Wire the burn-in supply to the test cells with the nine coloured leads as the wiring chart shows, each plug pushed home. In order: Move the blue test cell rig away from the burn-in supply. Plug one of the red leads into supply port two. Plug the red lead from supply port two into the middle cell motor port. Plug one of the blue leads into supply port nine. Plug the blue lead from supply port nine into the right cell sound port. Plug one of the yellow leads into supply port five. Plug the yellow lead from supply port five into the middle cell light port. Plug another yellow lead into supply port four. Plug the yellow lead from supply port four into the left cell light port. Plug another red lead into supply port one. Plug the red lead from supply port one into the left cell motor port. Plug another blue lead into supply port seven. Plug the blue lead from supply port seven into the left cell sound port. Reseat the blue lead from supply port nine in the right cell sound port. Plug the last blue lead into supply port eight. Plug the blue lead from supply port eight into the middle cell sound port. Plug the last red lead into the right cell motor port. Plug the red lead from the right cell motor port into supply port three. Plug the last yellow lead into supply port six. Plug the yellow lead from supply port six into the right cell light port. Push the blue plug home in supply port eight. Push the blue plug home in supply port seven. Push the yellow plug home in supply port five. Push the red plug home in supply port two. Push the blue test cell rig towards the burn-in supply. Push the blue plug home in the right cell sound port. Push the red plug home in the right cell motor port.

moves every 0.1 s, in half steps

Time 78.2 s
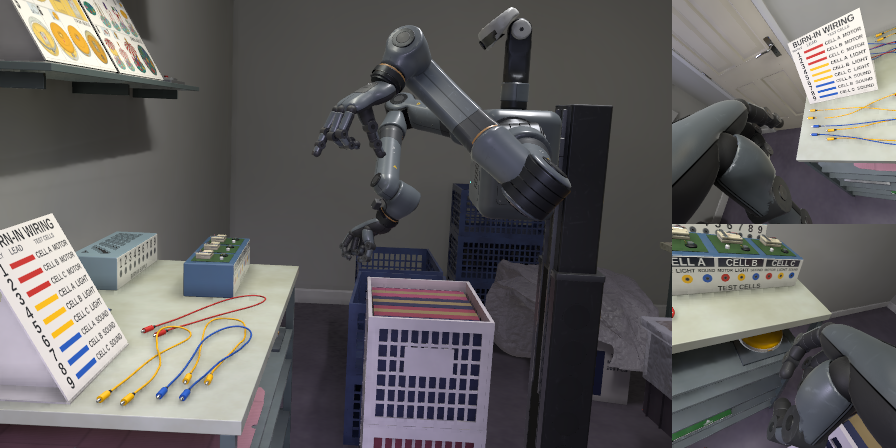C509 R519597721479594474436507577010t517528608i526565609m506543575r487540567e549494780 L509516577500600500584500555082t517518620i530389621m506450589r487452589e587525549

Lm500512480
hold
Lm500501497r500501496
hold
L500500500
L498506499501502498500
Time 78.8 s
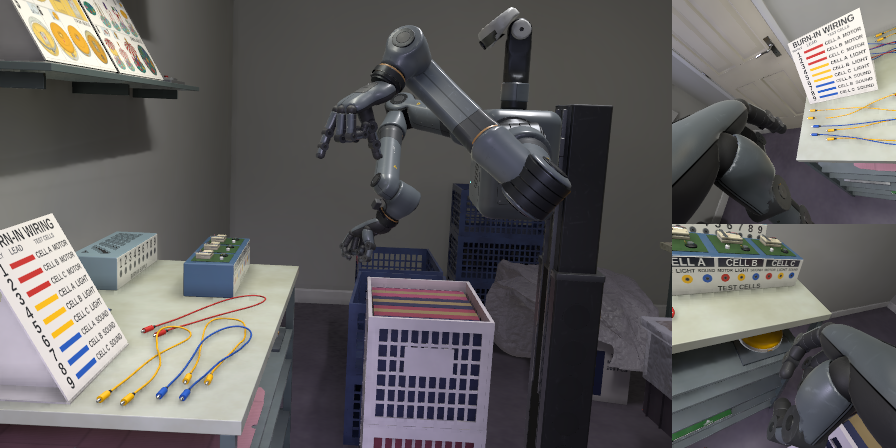C509 R519597721479594474436507577010t517528608i526565609m506543575r487540567e549494780 L509516577500600500584500554071t517513622i529395624m506456575r487460566e587525549

L491520496502508494500
L482540495504516491500e498520506
L474560492507524486500e496532509
L467580492510530482500e500540510
L463602494510536482500e500546514
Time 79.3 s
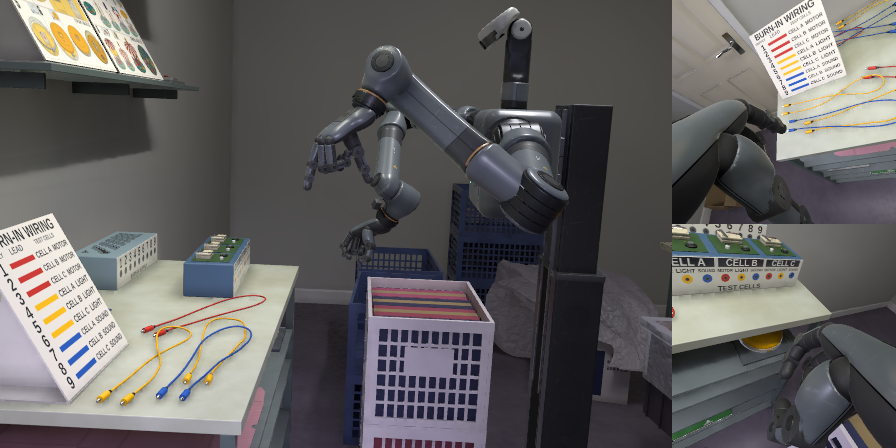C509 R519597721479594474436507576010t517528608i526565609m506543575r487540567e549494780 L503532576513599505592486536071t517513622i529395624m506456575r487460566e587531550

L462622498512544482500e502556518
L463642504514550483500e503562524
L468662515515552486500e504566529
L475682526514556490500e507570536
L485694543516560494500e508570542
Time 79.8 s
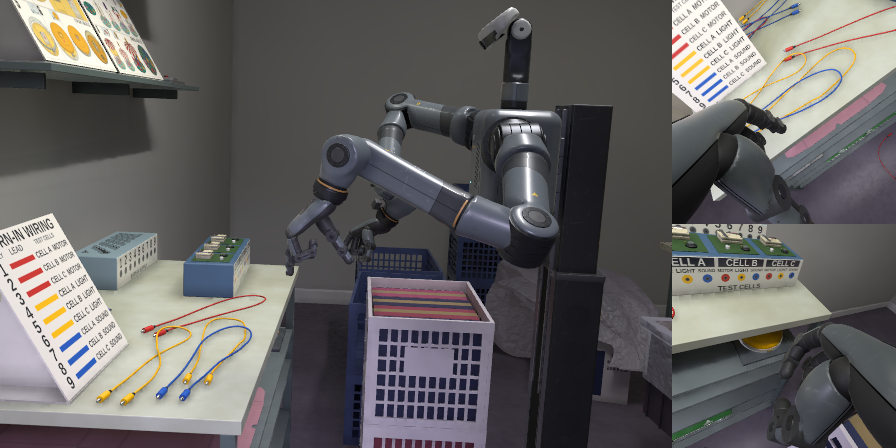C509 R519597721479594474436507577010t517528608i526565609m506543575r487540567e549494780 L495575580531595507594471485071t517513622i529395624m506456575r487460566e587547557

L497702561517562500500e509570547
L510706577517562504500e511568551
L524702592514560507500e512564554
L538692604512558511500e512558557
L549680613511558515500e514554558
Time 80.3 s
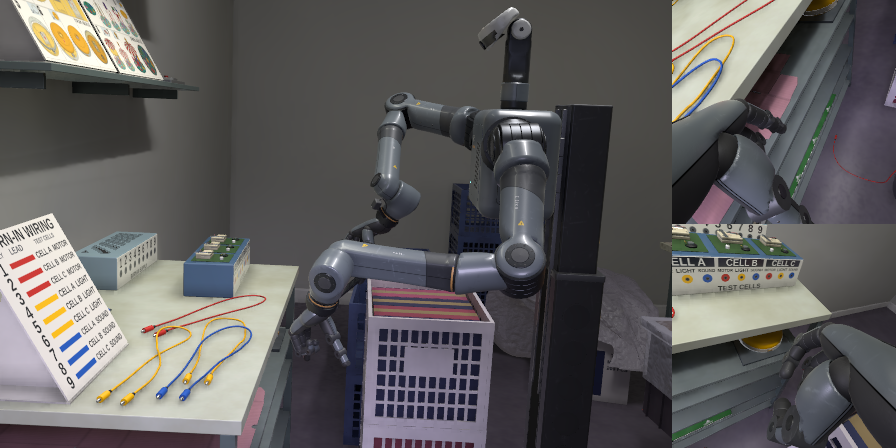C509 R519597721479594474436507577010t517528608i526565609m506543575r487540567e549494780 L501629603530595503571480432071t517513622i529395624m506456575r487460566e589565571

L557662619512554518500e514548558
L561640617509550518500e513540555
L563618611508546520500e511532551
L559596601506540519500e512526547
L552574584506534516500e510522538
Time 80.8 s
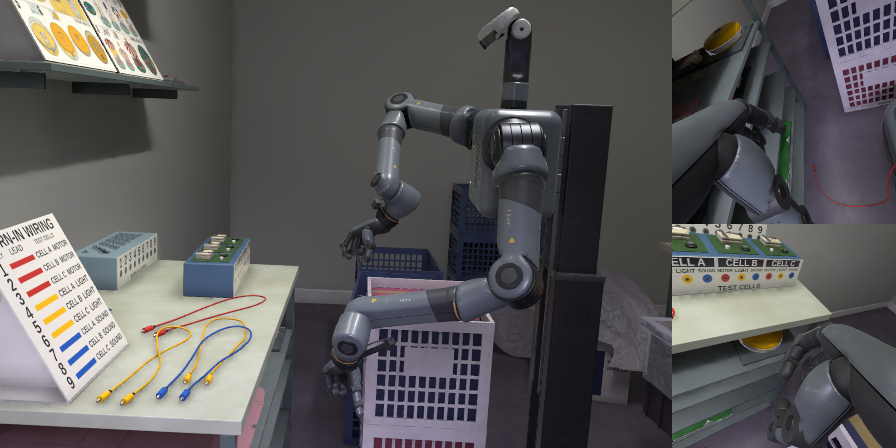C509 R519597721479594474436507577010t517528608i526565609m506543575r487540567e549494780 L517663633515599501537496407071t517513622i529395624m506456575r487460566e591575586

L543556568505526513500
L533538551503520509500
L519520530501512506500
L508508513
L502502501502500501500
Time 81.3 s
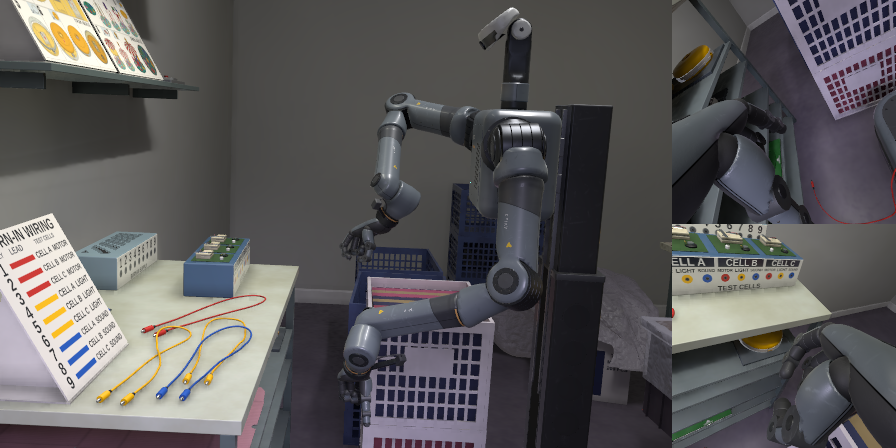C509 R519597721479594474436507576010t517528608i526565609m506543575r487540567e549494780 L523670643509600502525500403071t517513622i529395624m506456575r487460566e592578591

hold
hold
hold
hold
R501480484 Lt500495501i499509501
R503458463 Lt500490502i498515502
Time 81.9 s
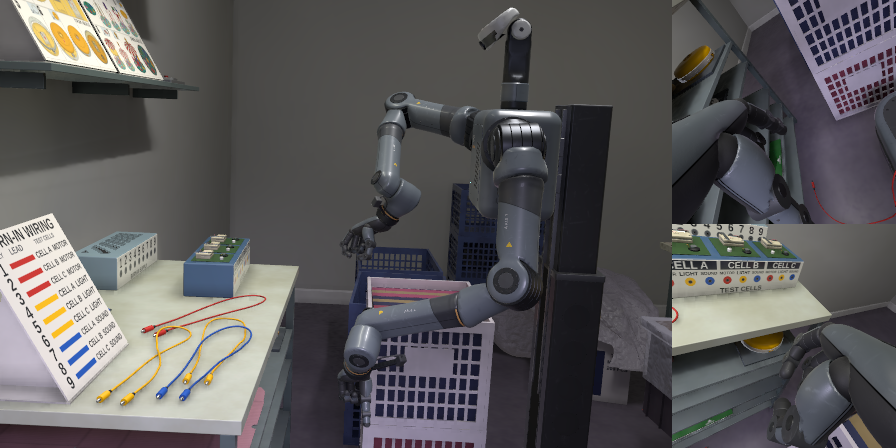C509 R519594719479594474436507577010t517528608i526565609m506543575r487540567e549494780 L522670643509600502525500403067t517511622i528400625m506456575r487460566e592578591

R504440447 Lt500487502i498515499
R506432438 Lt500488501i499512493
R506426434 Li499511487
R506426434 Li499511486
R506426434498500499500 Lt500498496i499510491
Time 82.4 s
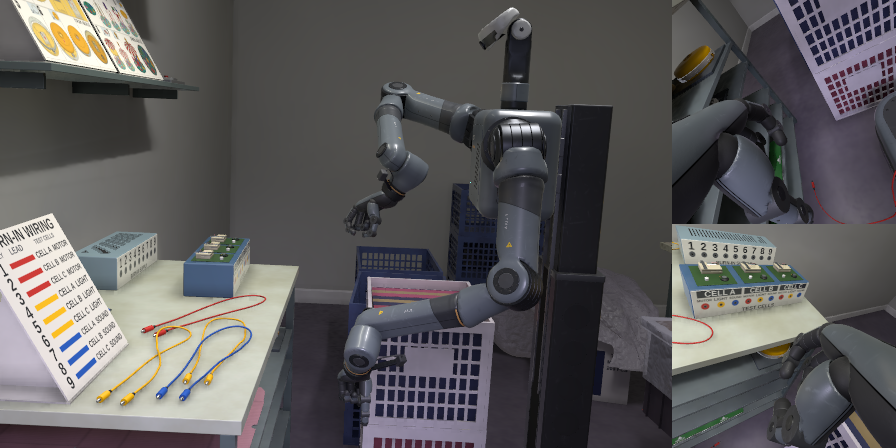C509 R521575702479594475436506576010t517528608i526565609m506543575r487540567e544487771 L523670642509600502525500403042t517497624i527422611m506456575r487460566e592578591

R505426436 Lt500494491i499511496
R505426436e486462454 Lt500488485i499510499
R505426436 Lt500489486i499506499
R508426435 Lt500490491i499505500
R507430440 Lt500491497i500503500
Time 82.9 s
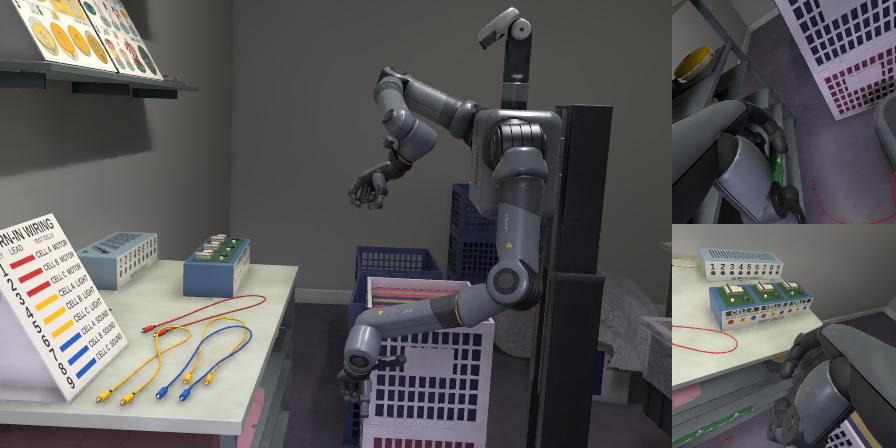C509 R522555685479594475436506576010t517528608i526565609m506543575r487540567e540477758 L522670642509600502525500403021t517482608i526433609m506456575r487460566e592578591

R505442450 Lt500489499
R503460463 Lt501496499i500505498m500500499
R501478481 Lt500501500i500501500
Lt500499500i500499500
Lt500497500i500498501
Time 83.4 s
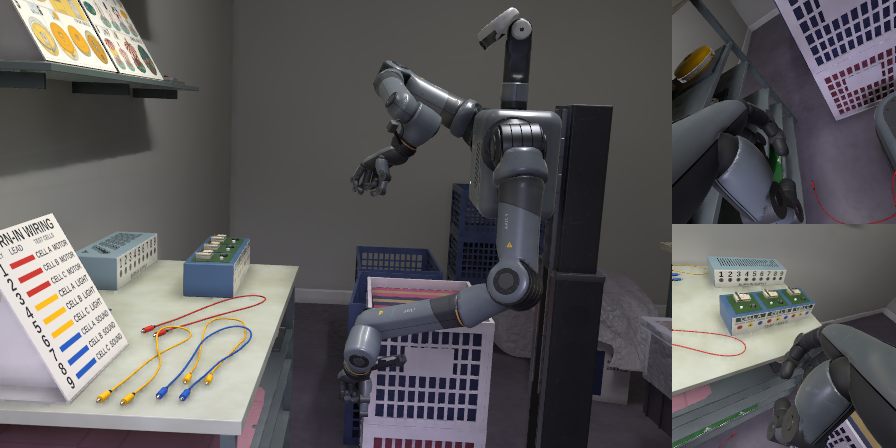C509 R523547678479594475436506576010t517528608i526565609m506543575r487540567e539473752 L522670642509600502525500403014t517476608i526436609m506456574r487460566e592578591

Lt500495500
Lt501495498i500506498m500500499r500500499
R500504500 L500502500t500499500i500499500m500500501r500500501
R500510500e500508500 L500508500i500499500m500500501e499510502
R500516500e500516500 L500516500r500500501e500518500
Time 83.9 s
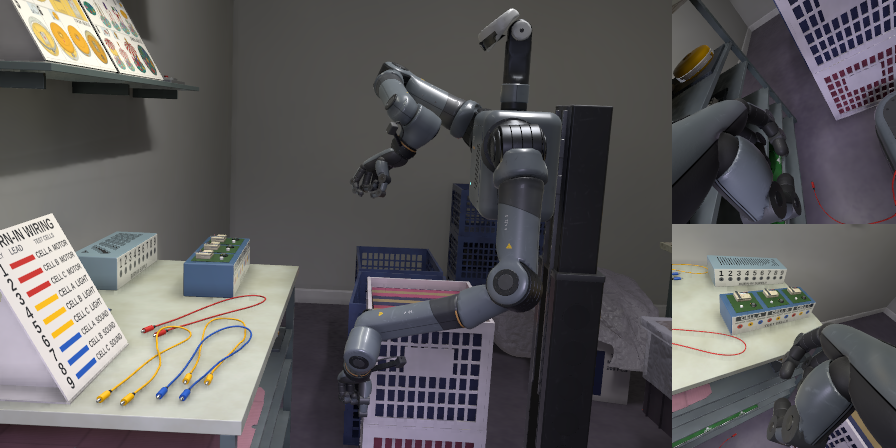C509 R523549678479594474436506576010t517528608i526565609m506543575r487540567e539474752 L522671642509600502525500403010t518472608i526436609m506456575r487460567e592579591

R500520500e502522501 L500522500e500524500
R500526500e502528501 L500528500e500530500
R500534500e500534500 L500534500e500536500
R500540500e500540500 L500540500e500540500
R500546500e498544499 L500546500e499542502
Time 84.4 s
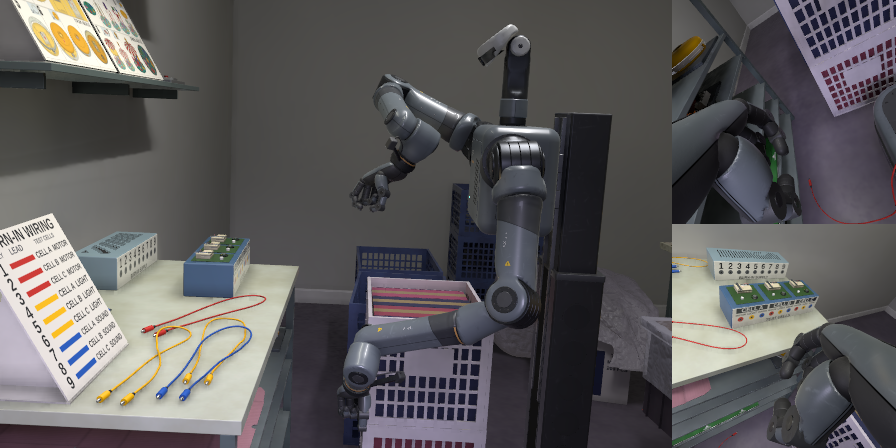C509 R523558678479594474436506576010t517528608i526565609m506543575r487540567e539483752 L522681642509600502525500403010t518473608i526435609m506456575r487460567e592587591

R500550500e497546498 L500550500e495542504
R500548500e497544498 L500548500e496540502
R500544500e498542499 L500542500e499540502
R502540501e500540500 L500538500e500540500
R502540501e500540500 L502540501e500540500
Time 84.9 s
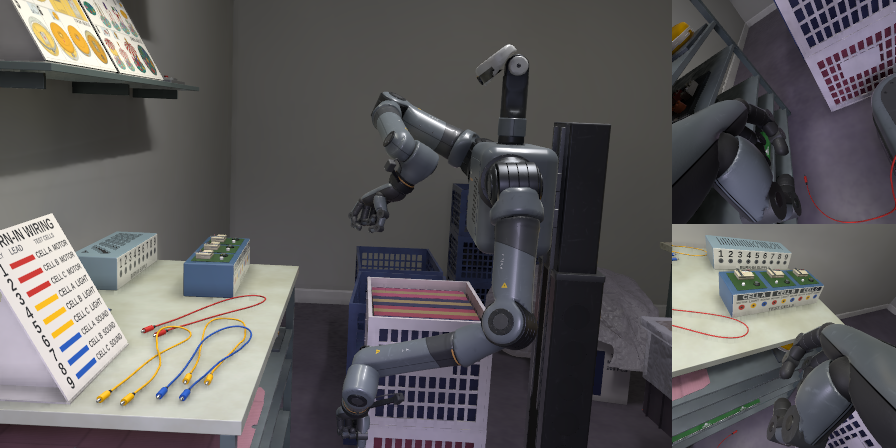C509 R523571678479594474436506576010t517528608i526565609m506543575r487540567e539495752 L522693642509600502525500403010t518473608i526435609m506456575r487460567e592598592

R500536500e502538501 L500538500e501540498
R500538500e502538501 L500538500e501540498
R500540500e500540500 L500540500e500542500
R500542500e498542499 L500542500e499542502
R500540500e500542500 L500540500e500540500
